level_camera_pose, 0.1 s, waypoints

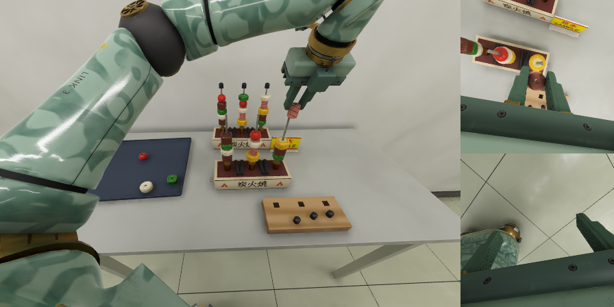R 504 681 -76, 0 100 0, 87 0 -50, 110. L 159 162 363, -3 92 39, 100 1 5, 25. Base. Head 30 42. Camera 1278, 0 67 74, 100 0 0
R626670231500600500587500450110 L540541341497592539600501505025 B500500500 E500500

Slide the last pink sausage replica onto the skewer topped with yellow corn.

L542540342498592539600501504020 B500500499 E499500
